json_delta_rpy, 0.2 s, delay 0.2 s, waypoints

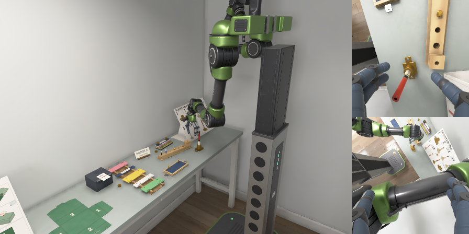R 246 -234 1629, 10 8 -99, 89 -45 5, 126, tips 0 -75 146, 12 74 147, -12 74 147. L 462 -30 964, -17 9 -98, 95 -26 -18, 74, tips 0 46 144, 12 -44 145, -12 -47 146. Base. Camera -557 1335 1723, 61 -71 -35, -76 -65 -3

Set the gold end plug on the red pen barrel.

{"right": {"position": {"x": 0.0, "y": -0.1, "z": 0.0}, "rotation": {"roll": -0.1, "pitch": 0.0, "yaw": 0.0}}, "left": {"position": {"x": 58.8, "y": 82.4, "z": -63.8}, "rotation": {"roll": -2.7, "pitch": -6.5, "yaw": 11.2}, "grip": 0.30, "thumb": {"thumb_x": 0.0, "thumb_y": -19.6, "thumb_z": -14.4}, "index": {"index_x": 0.0, "index_y": 19.5, "index_z": -14.1}, "middle": {"middle_x": 0.0, "middle_y": 19.5, "middle_z": -15.2}}, "base": {"forward": -0.4, "left": 0.4, "turn_left": 0.0}}
